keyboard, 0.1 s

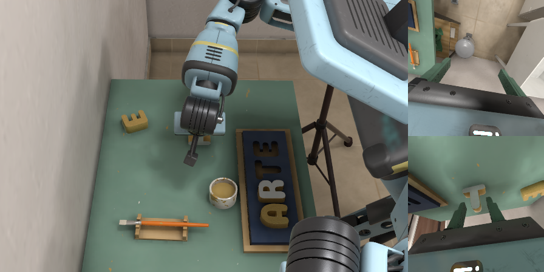R 8 965 913, 1 81 58, -100 1 0, 46. L 124 686 275, 0 100 0, 2 0 -100, 110. Base. Camera 1016, 1 73 68, 100 -2 0

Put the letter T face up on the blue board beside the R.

-
